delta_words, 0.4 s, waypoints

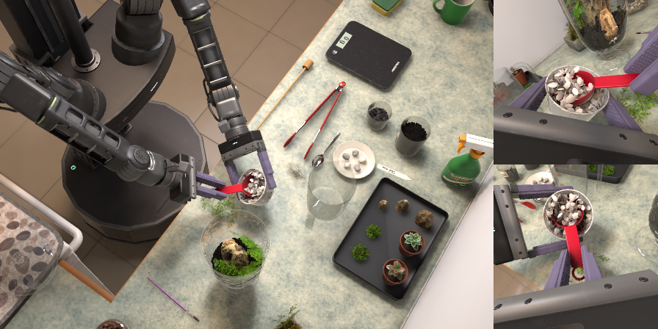R -76 1373 571, 73 68 3, 8 -4 -100, 21. L 17 1379 574, 32 32 -89, -79 60 -6, 87. Camera 2375, -1 91 42, 100 1 0

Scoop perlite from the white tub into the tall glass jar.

R left 7 up 5 near 1 tipright 3 close 21 L left 1 down 1 tipnear 1 tipleft 6 close 9
